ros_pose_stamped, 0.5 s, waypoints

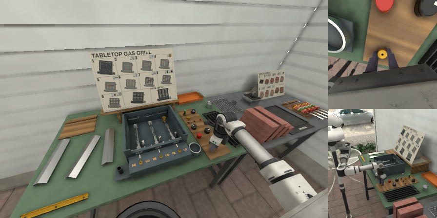R 504 -414 878, 0 -1 -100, 49 -87 1, 26. Base. Head -19 38. Camera 252 -28 1442, 75 -25 -62, -32 -95 0
pose: {position: {x: 0.5035, y: -0.4138, z: 0.8778}, orientation: {x: 0.967, y: 0.253, z: -0.001, w: 0.003}}
gripper: {position: 0.0258}
base: {forward: 0.0000, left: 0.0000, turn_left: 0.000}
head: {pan: -0.325, tilt: 0.664}

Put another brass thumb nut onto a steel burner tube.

pose: {position: {x: 0.5398, y: -0.3759, z: 0.9874}, orientation: {x: 0.881, y: 0.473, z: -0.003, w: 0.002}}
gripper: {position: 0.0003}
base: {forward: 0.0002, left: 0.0001, turn_left: 0.000}
